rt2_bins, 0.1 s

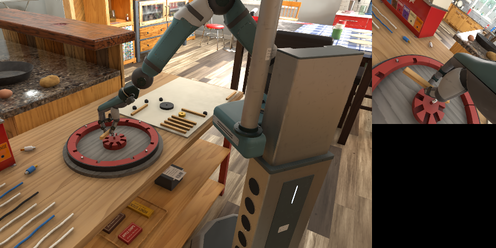R 232 571 94, -15 13 -98, 55 84 3, 0, tips 15 36 124, 17 57 126, 7 45 63. Base. Camera -662 643 617, 80 -34 -49, -37 -93 5

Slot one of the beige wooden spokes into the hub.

0 118 133 127 128 129 131 255 128 128 128 128 128 128 128 128 128 128 128 128
